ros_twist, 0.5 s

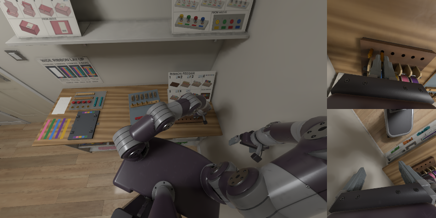R 277 -320 307, 0 0 -100, 0 100 0, 94. L 506 -84 73, 16 7 -98, -41 91 0, 10. Base. Head 21 59. Camera 6 22 915, 48 19 -86, 36 -93 0

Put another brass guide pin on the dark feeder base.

right_twist: {linear: {x: 0.000, y: 0.000, z: 0.000}, angular: {x: 0.00, y: 0.00, z: 0.00}}
right_gripper: {position: 0.094}
left_twist: {linear: {x: 0.000, y: 0.004, z: 0.000}, angular: {x: 0.00, y: 0.00, z: 0.00}}
left_gripper: {position: 0.000}
cmd_vel: {linear: {x: 0.000, y: 0.000}, angular: {z: 0.000}}
head: {pan: 0.00, tilt: 0.00}
